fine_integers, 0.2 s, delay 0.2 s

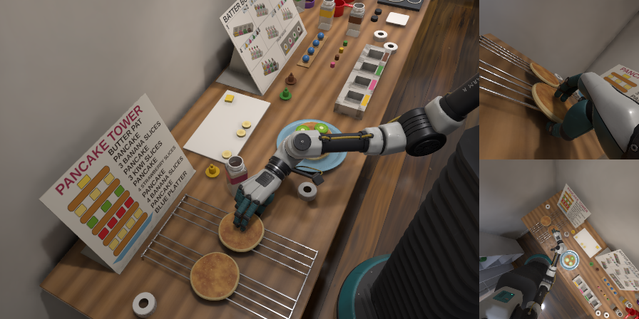R 605 -128 895, 44 37 -82, 63 52 58, 48, tips 15 16 125, 23 78 125, 6 78 125, -10 40 66, -22 39 60. Base. Camera 658 367 1760, -5 -63 -77, -99 13 -4
60540,-12774,89470,11771,25105,8033,4776,1464,1556,12457,2346,7844,12516,641,7819,12545,-964,4043,6579,-2155,3896,5954,0,0,0

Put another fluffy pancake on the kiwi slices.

60367,-12877,89517,11772,25099,8027,4808,1476,1527,12460,2353,7860,12557,639,7836,12549,-972,4074,6560,-2105,3900,5871,-3,10,-1
